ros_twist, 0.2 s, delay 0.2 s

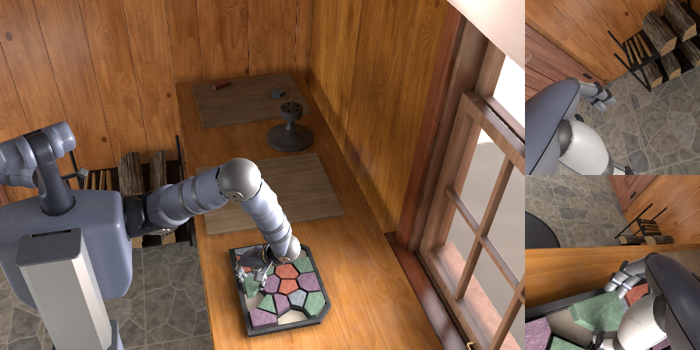R 6 -458 900, 1 0 -100, 71 70 0, 46, tips 15 14 124, 24 75 125, 6 75 125, -10 42 56, -22 41 51. L 409 83 947, 0 0 -100, -99 -15 0, 85, tips 15 3 125, 24 -97 125, 6 -97 126, -10 -40 66, -21 -39 59. Base. Camera -977 -293 2143, 75 -15 -64, -20 -98 0

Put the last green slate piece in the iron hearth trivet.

right_twist: {linear: {x: 0.000, y: 0.000, z: 0.000}, angular: {x: 0.00, y: 0.00, z: 0.00}}
right_gripper: {position: 0.031}
right_thumb: {thumb_x: 0.000, thumb_y: 0.000, thumb_z: 0.000}
right_index: {index_x: 0.000, index_y: 0.000, index_z: 0.000}
right_middle: {middle_x: 0.000, middle_y: 0.000, middle_z: 0.000}
right_ring: {ring_x: 0.000, ring_y: 0.000, ring_z: 0.000}
right_little: {little_x: 0.000, little_y: 0.000, little_z: 0.000}
left_twist: {linear: {x: 0.000, y: 0.000, z: 0.000}, angular: {x: 0.00, y: 0.00, z: 0.00}}
left_gripper: {position: 0.085}
left_thumb: {thumb_x: 0.000, thumb_y: 0.000, thumb_z: 0.000}
left_index: {index_x: 0.000, index_y: 0.000, index_z: 0.000}
left_middle: {middle_x: 0.000, middle_y: 0.000, middle_z: 0.000}
left_ring: {ring_x: 0.000, ring_y: 0.000, ring_z: 0.000}
left_little: {little_x: 0.000, little_y: 0.000, little_z: 0.000}
cmd_vel: {linear: {x: -0.001, y: 0.000}, angular: {z: 0.00}}
